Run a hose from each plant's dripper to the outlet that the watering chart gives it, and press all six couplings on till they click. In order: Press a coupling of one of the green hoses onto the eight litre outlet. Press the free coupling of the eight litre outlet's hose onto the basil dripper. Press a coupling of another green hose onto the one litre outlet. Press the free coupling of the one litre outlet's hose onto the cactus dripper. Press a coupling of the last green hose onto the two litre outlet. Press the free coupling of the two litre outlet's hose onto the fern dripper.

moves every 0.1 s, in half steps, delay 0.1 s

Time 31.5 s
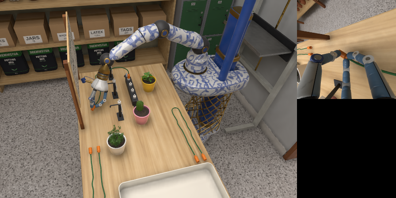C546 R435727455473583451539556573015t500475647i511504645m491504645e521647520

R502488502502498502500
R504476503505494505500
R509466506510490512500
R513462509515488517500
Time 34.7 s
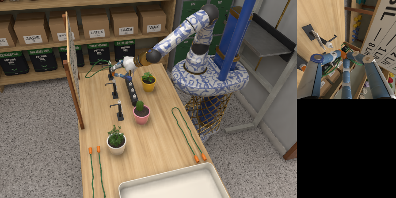C546 R460691486419555520454418534015t500475647i511504645m491504645e575618506

hold
hold
hold
hold
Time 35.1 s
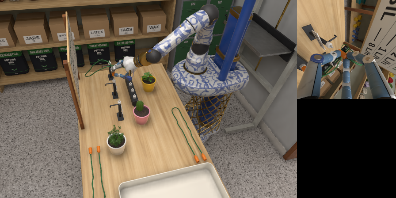C546 R460692486419555520454418534015t500475647i511504645m491504645e575618506

hold
R500500500
R500506498502500500500
R501512496504500501500
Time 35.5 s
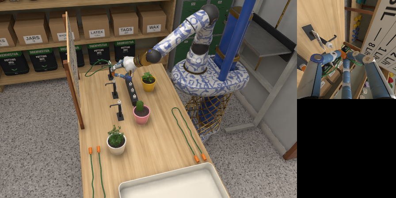C546 R460692486419555520454418534015t500475647i511504645m491504645e575618506

R501520496
R500524498502500498500
R500520500
R500514500
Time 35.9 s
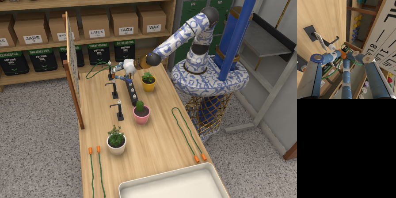C546 R461695485419554521453418532015t500475647i511504645m491504645e575620503

R500510500
R500510500
R502512500
R502514498
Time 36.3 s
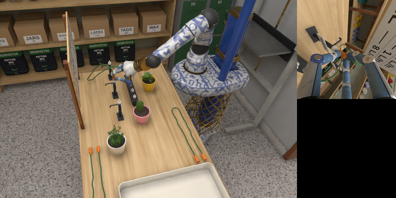C546 R460698485419554521453418532015t500475647i511504645m491504645e575621501

R502516498
R502516500
R502518500
R500518500
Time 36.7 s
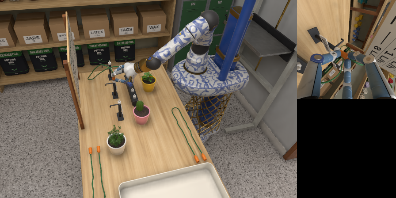C546 R461700485419554521453418532017t500475647i511506646m492509645e575623499

R500516500i492494496m506492496
R498510500m505491496
R498500500
R496494501i492494496
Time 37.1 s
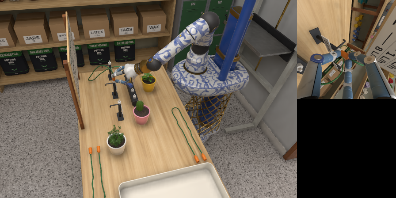C546 R461702485418554521454417532018t500475647i511508646m492510645e575624498

R496488501i492496497
R498486502
hold
R500494502m507499497
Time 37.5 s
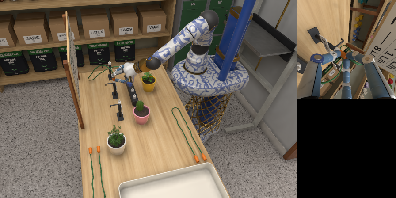C546 R461700485419554521453418532014t500475647i510502645m491504645e575622500

Ri494501498
Rm507499497
R500498500
hold
Rt500496500i509505500m492505500
Ri508505499m492505499
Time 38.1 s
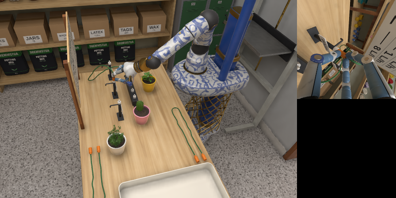C546 R461699485419555521453418532013t500475647i509502645m492503644e575622500

Rt500497500i508505499m492505499
Ri509506500m490506500
Ri504505502m495504502
Rm498502503
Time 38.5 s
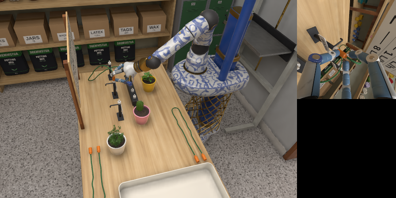C546 R461699485419554521453418532028t500472647i517507644m483508643e575622500

Ri499501502
Ri498500501
hold
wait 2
R504496499
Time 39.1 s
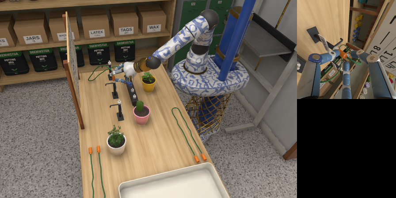C546 R461699485419554521453418532031t500471647i518510646m481510646e575622500

R511490498
R519482496
R525478495
R534472490
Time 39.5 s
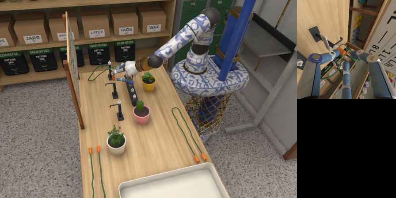C546 R463697484419554521453418532031t500471647i518510646m481510646e576621502

R538468491
R545462488
R547460487
R552464481
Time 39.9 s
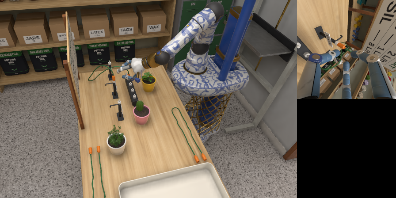C546 R472689482419554520453418532031t500471647i518510646m481510646e581616508

R554476476496500497500
R560488465489502494500
R565498455484504489500
R574506443477504483500
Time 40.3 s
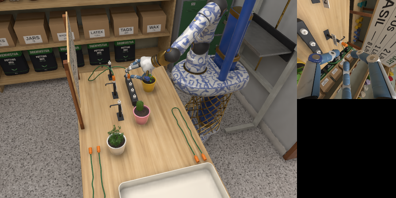C546 R484685476420558518451421537031t500471647i518510646m481510646e585612515

R579514438471504480500
R582518434466506477500
R580522432462508472500
R576524431461508468500
